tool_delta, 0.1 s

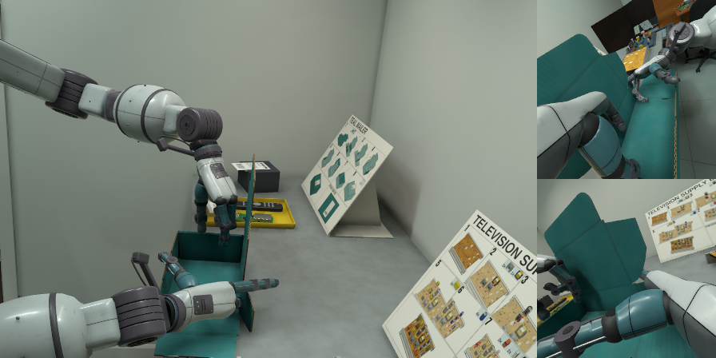R -63 594 1005, -1 51 86, 99 -13 9, 119, tips 110 -32 111, 40 182 114, 7 60 145. L -84 522 1165, -3 100 1, -65 -3 76, 39, tips 21 -17 154, 21 -99 155, 8 -53 95. Base. Camera 1439, 3 31 95, 100 -8 0

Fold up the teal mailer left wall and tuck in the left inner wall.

R485498511502499500499t501500500i493503495m498506506 L510486517501501486501t500499500i500499500m500498498 B500500500
